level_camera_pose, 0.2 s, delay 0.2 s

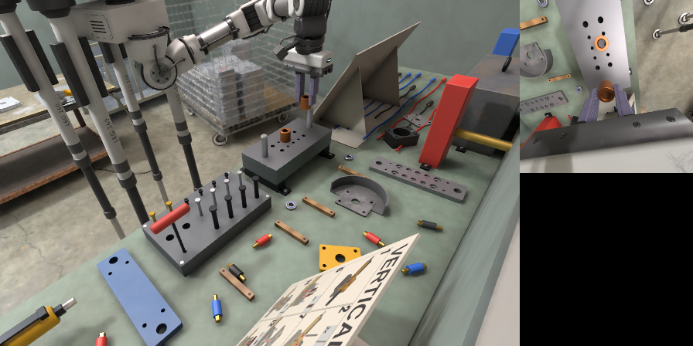R 105 323 714, 0 100 0, -73 0 69, 27. Base. Camera 1343, -3 62 78, 100 5 0
R526581429500600500427500569027 B500500500

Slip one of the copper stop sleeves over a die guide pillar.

R533579436500600500427500569022
